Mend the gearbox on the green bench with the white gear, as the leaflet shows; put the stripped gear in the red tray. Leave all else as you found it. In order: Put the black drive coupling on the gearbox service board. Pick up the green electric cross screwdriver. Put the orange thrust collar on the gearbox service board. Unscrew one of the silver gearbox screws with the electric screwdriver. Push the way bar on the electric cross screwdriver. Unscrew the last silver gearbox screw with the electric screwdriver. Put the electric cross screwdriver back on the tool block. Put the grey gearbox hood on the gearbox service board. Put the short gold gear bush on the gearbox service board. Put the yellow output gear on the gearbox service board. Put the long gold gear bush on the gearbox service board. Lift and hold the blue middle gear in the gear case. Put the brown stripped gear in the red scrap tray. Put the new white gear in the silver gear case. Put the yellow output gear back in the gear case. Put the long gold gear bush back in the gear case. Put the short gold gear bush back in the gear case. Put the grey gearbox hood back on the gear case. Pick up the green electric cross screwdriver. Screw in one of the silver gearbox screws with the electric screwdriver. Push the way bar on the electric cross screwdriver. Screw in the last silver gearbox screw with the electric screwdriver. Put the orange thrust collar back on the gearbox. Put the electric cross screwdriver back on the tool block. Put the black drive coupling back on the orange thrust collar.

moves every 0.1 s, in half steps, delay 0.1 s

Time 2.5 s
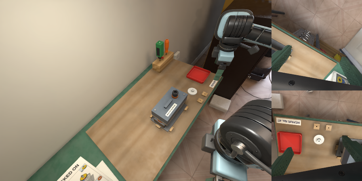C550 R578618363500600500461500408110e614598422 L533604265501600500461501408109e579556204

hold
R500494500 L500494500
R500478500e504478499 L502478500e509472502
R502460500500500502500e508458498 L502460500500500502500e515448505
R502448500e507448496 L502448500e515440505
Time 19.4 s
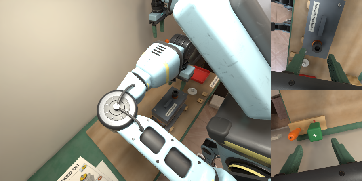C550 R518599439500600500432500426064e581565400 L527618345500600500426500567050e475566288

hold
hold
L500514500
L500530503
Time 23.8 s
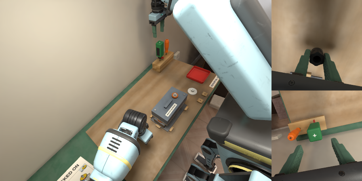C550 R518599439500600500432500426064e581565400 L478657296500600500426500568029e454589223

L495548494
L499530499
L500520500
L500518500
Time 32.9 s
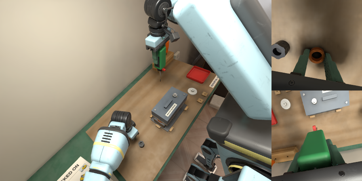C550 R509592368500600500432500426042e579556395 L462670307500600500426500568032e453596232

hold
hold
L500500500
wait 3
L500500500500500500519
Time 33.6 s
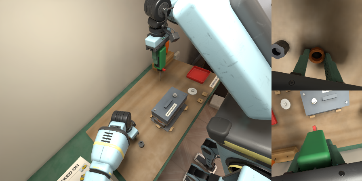C550 R509592368500600500432500426042e579556395 L462670307500600500426500568032e453596232

hold
hold
hold
L500494500
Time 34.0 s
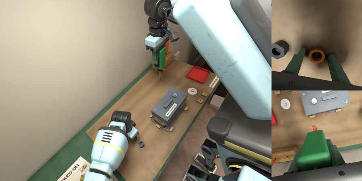C550 R509592368500600500432500426042e579556395 L462670307500600500426500568051e453596232

L501478499
L504460502503500497528
L511446512513500488500
L517440522522500480500
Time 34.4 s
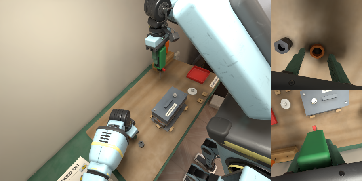C550 R509592368500600500432500426042e579556395 L463664308502600502426500568058e453595231

L524442530525500477500
L528446537527500476500
L529454538528500475500
L529458538527500473500e502502487
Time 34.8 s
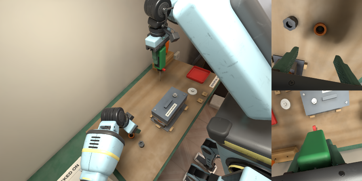C550 R509592368500600500432500426042e579556395 L468652315519596522426500567079e454593226

L531458540528500475500e502502493
L532456544528500475500
L536456546528502475500
L539454549528502475500
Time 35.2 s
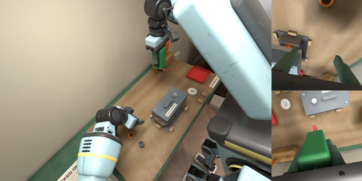C550 R509592368500600500432500426042e579556395 L475642324537584540426500567079e454594224

L539454549528500475500
L536454549528500475500
L536452549528500475500e499516511
L536452549528500475500
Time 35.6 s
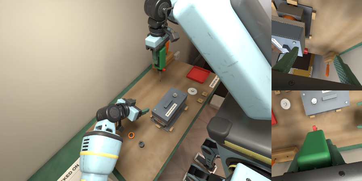C550 R509592368500600500432500426042e579556395 L483632334552565556427500568079e454598226

L537450547528500475500
L536452546528500475500
L536452546528500475500
L533450546528500475500
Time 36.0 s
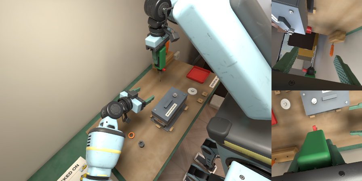C550 R509592368500600500432500426042e579556395 L491621345562541567427500568079e454604230

L533450546528500475500
L533452546527500476500e510540534
L532454541527500476500e512540537
L527458535524500479500
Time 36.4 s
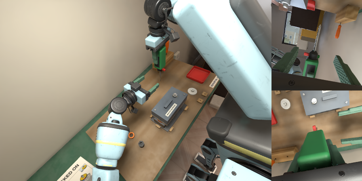C550 R509592368500600500432500426042e579556395 L499611355567515573427500568079e456613237

L520472525516498485500
L511482515509498492500
L504492504504500496500
hold
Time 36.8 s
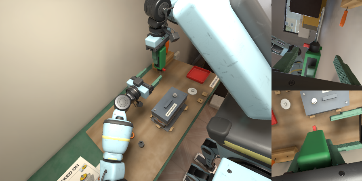C550 R509592368500600500432500426042e579556395 L502605360567501574426500567079e458619243

hold
hold
L512500508
L522502518
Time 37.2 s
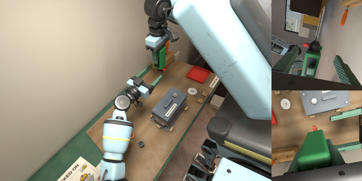C550 R509592368500600500432500426042e579556395 L502605360567500574426500567079e458620243

L531502528
L535502533
L531502531
L523500528
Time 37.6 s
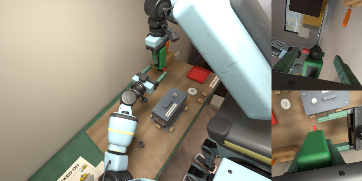C550 R509592368500600500432500426042e579556395 L509605366568500574426500568079e459620249

L507500520e502494523
L492500515e501494513
L487500512
L488498511
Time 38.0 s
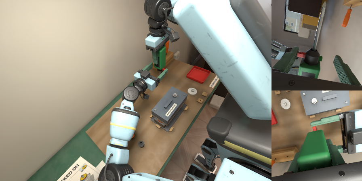C550 R509592368500600500432500426042e579556395 L510605370568500573427500568080e460619254

L491500508
hold
hold
L492500488
